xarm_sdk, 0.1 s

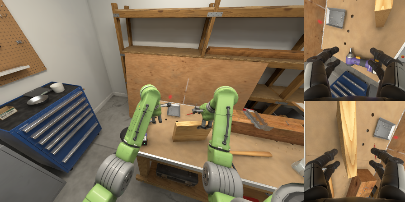R 533 -320 216, 33 2 -94, 94 0 33, 80, tips 18 -48 147, 18 48 146, -18 48 147, -18 -48 147. L 582 -64 224, 40 -19 -89, -91 -1 -41, 76, tips 18 46 147, 18 -46 147, -18 -46 147, -18 46 147. Base. Camera 120 -6 704, 78 -4 -62, -5 -100 0
right.set_servo_cartesian([532.7, -319.7, 215.8, 160.7, -1.1, 90.7])
right.set_gripper_position(542)
right.move_thumb(18.3, -48.1, 146.6)
right.move_index(18.4, 48.3, 146.2)
right.move_middle(-18.4, 47.8, 146.7)
right.move_ring(-18.4, -48.0, 146.7)
left.set_servo_cartesian([582.4, -64.5, 224.5, -155.4, -10.4, -93.9])
left.set_gripper_position(512)
left.move_thumb(18.4, 45.9, 146.6)
left.move_index(18.4, -46.1, 146.9)
left.move_middle(-18.4, -45.7, 146.7)
left.move_ring(-18.4, 45.8, 146.7)
base.move(0.0, 0.0, 0.0)

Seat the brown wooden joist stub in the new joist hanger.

right.set_servo_cartesian([532.9, -295.6, 213.4, 164.9, -0.4, 90.1])
right.set_gripper_position(543)
right.move_thumb(18.5, -48.8, 146.8)
right.move_index(18.4, 48.3, 146.1)
right.move_middle(-18.4, 48.1, 146.7)
right.move_ring(-18.4, -48.2, 146.7)
left.set_servo_cartesian([584.7, -60.4, 230.2, -159.1, -10.4, -93.3])
left.set_gripper_position(514)
left.move_thumb(18.9, 45.8, 146.3)
left.move_index(18.4, -46.6, 147.0)
left.move_middle(-18.4, -46.5, 147.3)
left.move_ring(-18.4, 46.0, 146.7)
base.move(-0.1, 0.0, 0.0)
